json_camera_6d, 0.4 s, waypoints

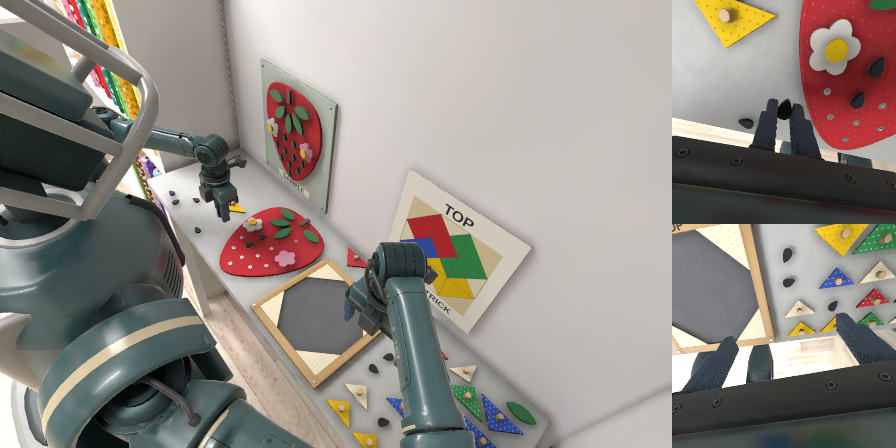R 68 203 624, -9 70 70, 72 54 -45, 110. L -312 -25 953, -10 71 70, 68 56 -47, 15. Base. Camera 742, 9 -71 -70
{"right": {"position": [0.068, 0.203, 0.624], "rotation": [0.692, -0.464, 0.553, 0.716, 0.537, -0.446], "gripper": 0.110}, "left": {"position": [-0.312, -0.025, 0.953], "rotation": [0.726, -0.430, 0.537, 0.680, 0.564, -0.468], "gripper": 0.015}, "base": [0.000, 0.000, 0.000]}

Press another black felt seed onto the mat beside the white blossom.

{"right": {"position": [0.068, 0.203, 0.623], "rotation": [0.692, -0.464, 0.553, 0.716, 0.538, -0.445], "gripper": 0.110}, "left": {"position": [-0.265, 0.004, 0.938], "rotation": [0.745, -0.414, 0.522, 0.659, 0.578, -0.481], "gripper": 0.012}, "base": [0.000, 0.000, 0.000]}
